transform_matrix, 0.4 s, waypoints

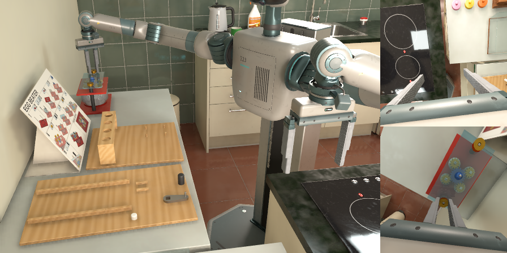R 411 -842 154, 0 -1 -100, 99 -12 0, 27. L 413 473 264, 0 0 -100, 91 -42 0, 128. Base. Camera 1086 889 743, -53 -72 -46, -80 60 -1
right matrix: 0.118 0.993 -0.001 0.411 0.993 -0.118 -0.006 -0.842 -0.006 0.000 -1.000 0.154; gripper: 0.027
left matrix: 0.419 0.908 -0.001 0.413 0.908 -0.419 0.001 0.473 0.001 -0.001 -1.000 0.264; gripper: 0.128
base: 0.000 0.000 0.000

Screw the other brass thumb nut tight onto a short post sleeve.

right matrix: 0.883 0.469 0.001 0.412 0.469 -0.883 -0.007 -0.842 -0.003 0.007 -1.000 0.154; gripper: 0.019
left matrix: 0.419 0.908 -0.001 0.413 0.908 -0.419 0.003 0.473 0.003 -0.003 -1.000 0.264
